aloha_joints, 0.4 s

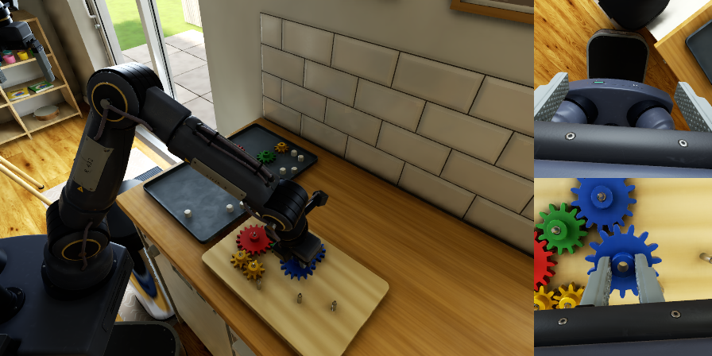R joints 63 14 -46 91 33 56 -78, 35 -672 1004, 17 -17 -97, -68 -73 0, 24. L joints -49 28 -3 59 -13 108 44, 378 -16 1286, 0 0 -100, 0 -100 0, 110. Torso joints 543. Base. Camera -381 -611 1627, 74 1 -67, -1 -100 -2
[-0.855, 0.483, -0.047, 1.031, -0.227, 1.879, 0.769, 1.00, 1.096, 0.243, -0.795, 1.594, 0.582, 0.976, -1.355, 0.22, 0.543, 0.000, 0.000, 0.000]

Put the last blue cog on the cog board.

[-0.856, 0.483, -0.047, 1.033, -0.227, 1.878, 0.770, 1.00, 1.076, 0.279, -0.830, 1.601, 0.624, 0.972, -1.394, 0.00, 0.543, 0.000, 0.000, 0.001]
